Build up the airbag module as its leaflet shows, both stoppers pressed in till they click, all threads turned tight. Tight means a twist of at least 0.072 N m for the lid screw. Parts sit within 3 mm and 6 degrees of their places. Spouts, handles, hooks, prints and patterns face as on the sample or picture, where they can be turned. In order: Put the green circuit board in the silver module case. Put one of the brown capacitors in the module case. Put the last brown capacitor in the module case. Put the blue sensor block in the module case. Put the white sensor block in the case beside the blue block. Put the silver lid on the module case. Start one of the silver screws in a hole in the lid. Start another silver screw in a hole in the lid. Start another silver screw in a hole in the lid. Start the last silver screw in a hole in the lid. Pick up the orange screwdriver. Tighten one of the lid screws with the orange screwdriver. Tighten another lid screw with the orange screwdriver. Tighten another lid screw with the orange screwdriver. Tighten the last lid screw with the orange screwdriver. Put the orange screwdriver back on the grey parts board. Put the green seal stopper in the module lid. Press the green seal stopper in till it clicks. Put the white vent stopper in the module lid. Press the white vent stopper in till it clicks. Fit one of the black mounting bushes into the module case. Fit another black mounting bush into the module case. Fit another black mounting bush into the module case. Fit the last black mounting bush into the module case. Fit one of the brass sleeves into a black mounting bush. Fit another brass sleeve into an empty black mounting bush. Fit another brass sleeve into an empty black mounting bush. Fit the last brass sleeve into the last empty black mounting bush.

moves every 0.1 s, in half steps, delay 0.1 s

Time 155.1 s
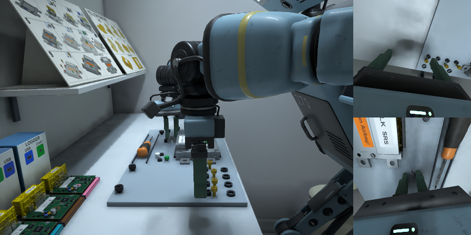C513 R493567464499600500402499482021e536511528 L507556359499600500507500600101e558498300

hold
R500500500500500500479
hold
hold
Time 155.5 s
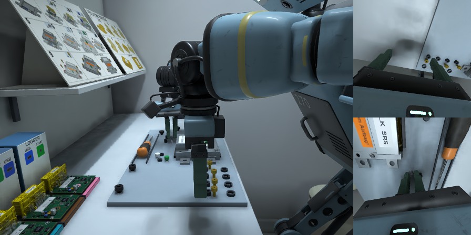C513 R493568464499600500402499482009e536511528 L507556359499600500507500600101e558498300

hold
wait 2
R500480500
R501456497
R504436488500494500500
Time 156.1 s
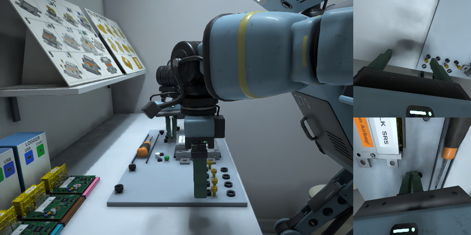C513 R493566464499600500402499482008e536510528 L507556359499600500507500600101e558498300

R511430472501480497500e494460483
R518442452501450497500e488464468
R526462437500420500500
R531480424500406500500
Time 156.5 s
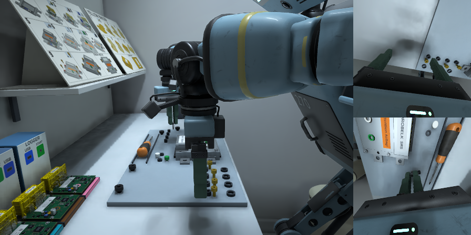C513 R495552458500600501407500463008e535503524 L507556359499600500507500600101e558499300

R535492416500404500500
R536500414499404498500
R536504418499404498500
R532508426498408501500
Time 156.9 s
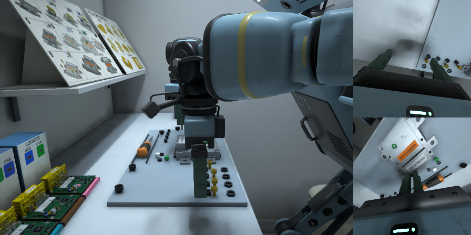C513 R503550441500600501455501411008e531502512 L507556359499600500507500600101e558499300

R526512439498418501500
R517512460500444500500
R510512475500468500500
R506524483
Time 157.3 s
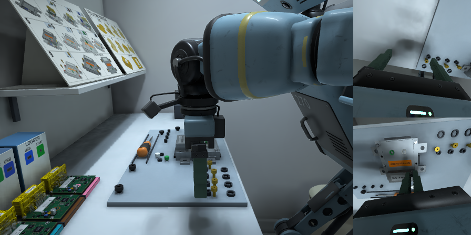C513 R509552428500600501509501400008e530504502 L507556359499600500507500600101e558499300

R506536487500496500500
R504532492
R501520497
R502510499
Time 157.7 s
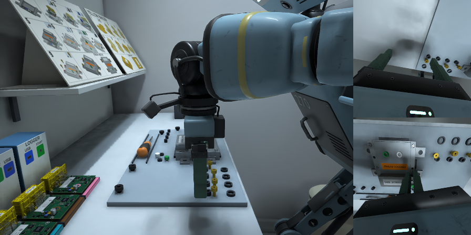C513 R510558425500600501519501402008e529507499 L507556359499600500507500600101e558499300

hold
hold
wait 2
R500502500
R500506500
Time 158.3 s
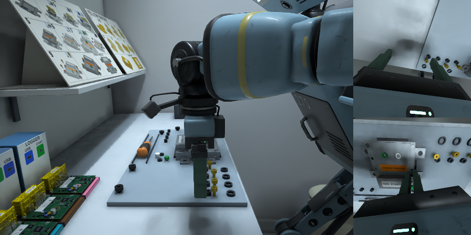C513 R510559425500600501519501402008e529508499 L507556359499600500507500600101e558499300

R502510499
R502510499
R500510500
R500512500
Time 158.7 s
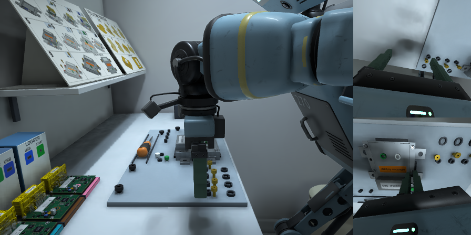C513 R511561425500600501518501402008e529509499 L507556359499600500507500600101e558499300

R500512500
R500510500
R500510500
R500510500
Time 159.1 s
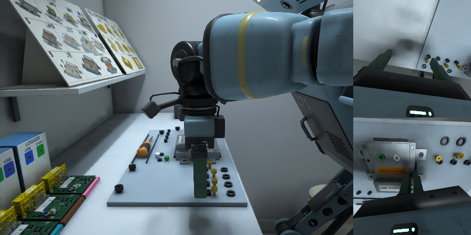C513 R511564425500600501518501402008e529510499 L507556359499600500507500600101e558499300

R500510500
R500510500
R500508500
hold
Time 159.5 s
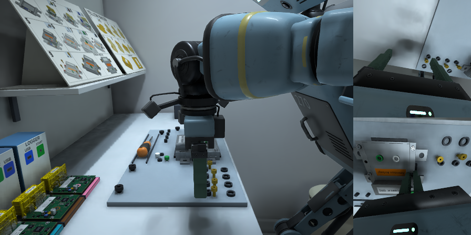C513 R511566425500600501518501402008e529511499 L507556359499600500507500600101e558499300

hold
R500504500500534500500
R500504500500572500500
R500504500500596500500e500498500
R500504500500606500500
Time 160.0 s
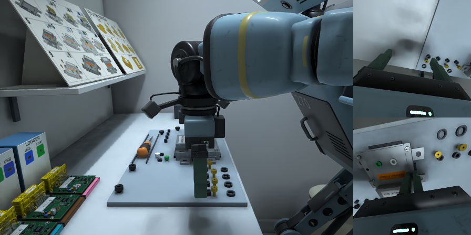C513 R511566425500600501492501400008e529512499 L507556359499600500507500600101e558499300

R500504500500610500500
R500504500500610500500
R500504500500610500500
R500504500500610500500
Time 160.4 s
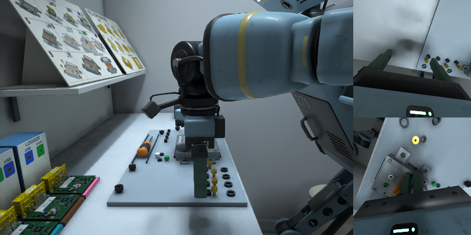C513 R511566425500600501422500437008e529511499 L507556359499600500507500600101e558499300

R500506500500610500500
R500506500500612500500
R500506500500612500500e500500500
R500506500500610500500
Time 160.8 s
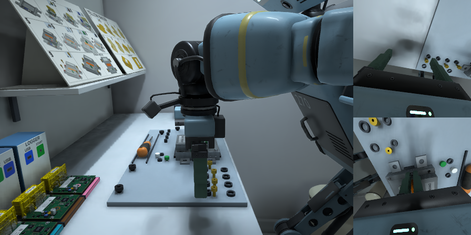C513 R511566425500600500401500515008e530513499 L507556359499600500507500600101e558499300

R500506500500610500500
R500506500500612500500
R500506500500612500500
R500506500500612500500
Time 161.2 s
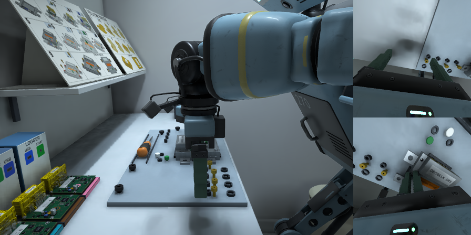C513 R511566425500600500445499583008e530513499 L507556359499600500507500600101e558499300

R500506500500610500500
R500506500500610500500
R500506500500610500500e500502500
R500506500500610500500
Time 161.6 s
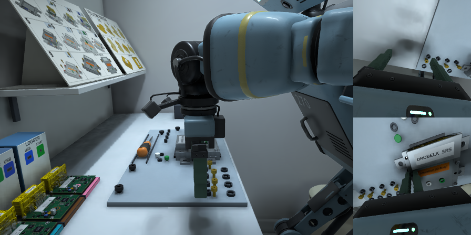C513 R511566425500600500525500597008e530514499 L507556359499600500507500600101e558499300

R500506500500612500500
R500506500500610500500
R500506500500600500500
R500506500500584500510
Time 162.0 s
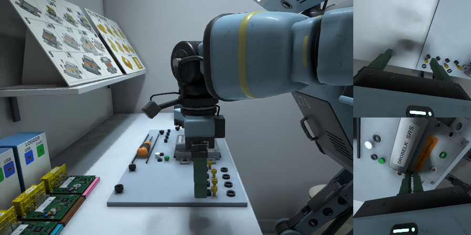C513 R511566425500600501588500547008e530515499 L507556359499600500507500600101e558499300

R500506500500550500507
R500506500500518500500
hold
hold
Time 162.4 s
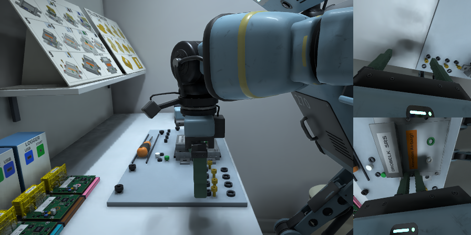C513 R511566425500600500600500509015e530515499 L507556359499600500507500600101e558499300

hold
R500484500 L500478500
R498462501500500500523 L498452501500500500460
R488452509500496500500 L494432507500496500460
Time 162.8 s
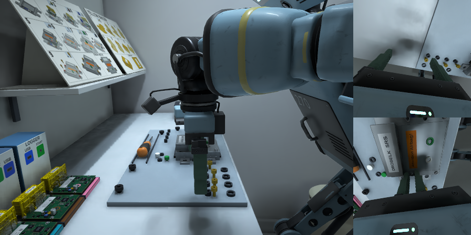C513 R511563425500600501600500509015e530515499 L507552359499600500507500600101e558498300

R480460514500488500500 L492428512500486500460
R477474517500462500500 L487440518500460500466
R477486517500436500500 L483462523500436500500e480474520
R475492518500426500500 L480480527500424500500e477476524
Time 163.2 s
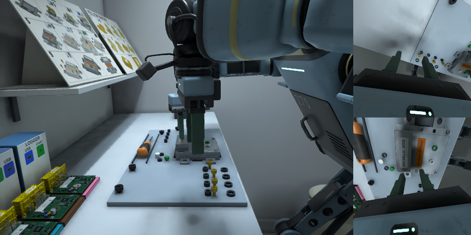C513 R507556427500600501597500523038e529510500 L505540361499600500492500600055e556493302

R471494519500424500500 L477492530500422500500e474480527
R468496523500422500500 L478498532500422500500e475486524
R467496525500422500500 L478500532500422500500e474488527
R467496525500422500500 L476502533500424500500e476488526
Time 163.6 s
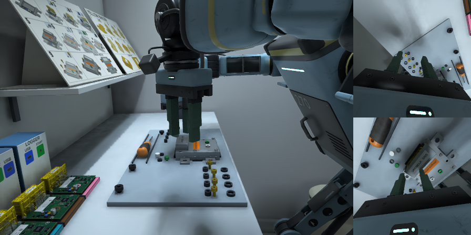C513 R500555432500600501564499577038e530509502 L500537368499600500433499574050e550489307

R467498525500422500500 L477504530500424500500e474490529
R464498524500422500500 L478506527500424500500e479490525
R464500524500422500500 L483510523500428500500e482492522
R467502525501422502500 L487508518501450502500
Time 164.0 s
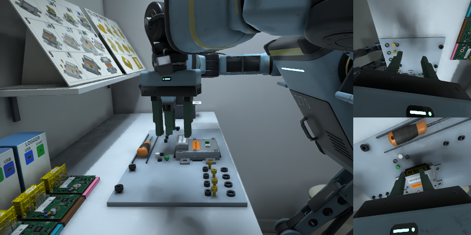C513 R492554437500600501510499599038e530508504 L495538375500600500403500525050e544486314

R467502525501422502500 L492510512501474502500
R466502523500424500500 L496512506500490500500
R466502523500424500500 L497512503
R467504525500422500500 L499510503
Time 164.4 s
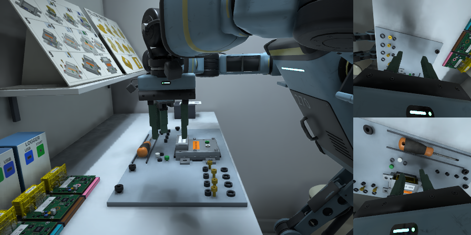C513 R484554443500600501453499588038e530507504 L493540377499600500400499507050e542486316

R467506525500422500500
R470506522500422500500
R473508519500422500500
R477508517500426500500
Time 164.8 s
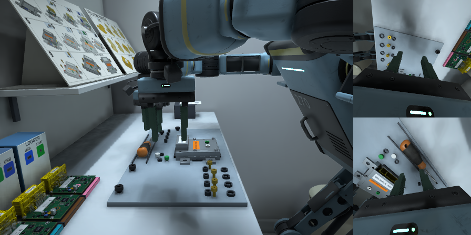C513 R478555447500600500416500554038e530507504 L493541377499600500400499507050e542487316

R480508514500434500500
R482508513500458500500
R483510513500480500500
R488512509
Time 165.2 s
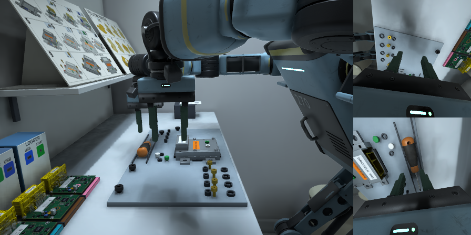C513 R473557451500600500400500509038e530508503 L493541377499600500400499507050e542487316

R493514505
hold
hold
R500500500
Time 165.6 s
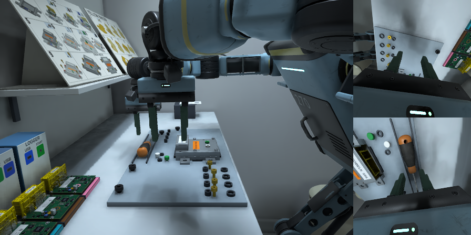C513 R471559452500600500400500507038e530509502 L493541377499600500400499507050e542487316

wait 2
R500516500
R501532497
R502542499
R500542500
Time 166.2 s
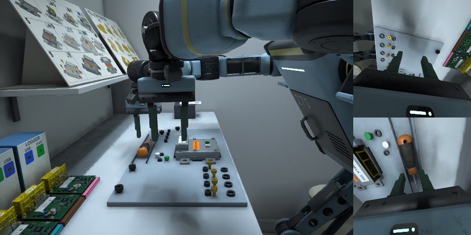C513 R471563451500600500400500508038e530511502 L493541377499600500400499507050e542487316

R500532500
R500520500
R500510500
R500504500
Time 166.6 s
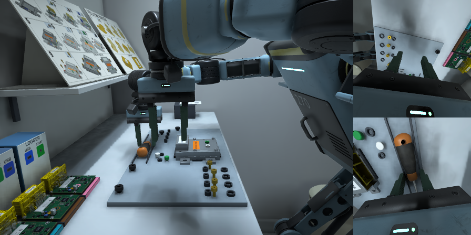C513 R471569451500600500400500508038e530514502 L493541377499600500400499507050e542487316

hold
R500500500498500501462
hold
hold
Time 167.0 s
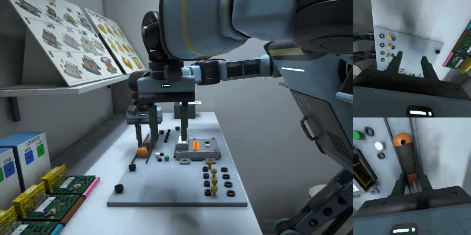C513 R471570452500600500400500508028e530515502 L493541377499600500400499507050e542487316

hold
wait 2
R500480500 L496488523513500500500
R502460499 L492474548525500497500
R506448498 L492466563531500497500
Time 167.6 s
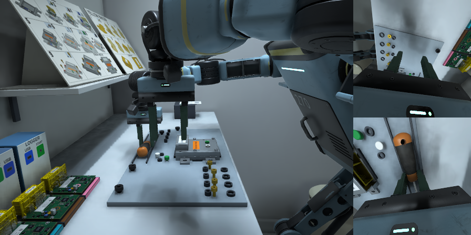C513 R471570452500600500400500508027e530514503 L493541378499600501400499507050e542487316

R512448498496500500500 L490464570533500498500
R514458493484500502500 L491462572535500497500e490502512
R517466489473500502500 L491460574537500497500e490504512
R519470489467500502500 L489458574537500497500e488508513
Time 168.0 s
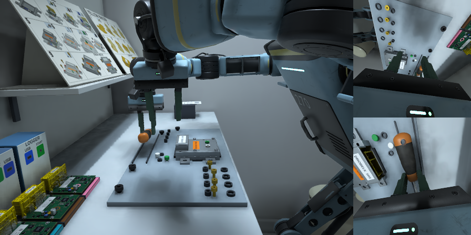C513 R473559451499600496400499508027e530510507 L491533392501597525400499507050e539488319

R523468487465500503500 L488460571535500497500e488510513
R525466486465500503500 L488458571537500497500
R527466486467500504500 L492462569537500497500
R527462486465500504500 L492466565533500498500
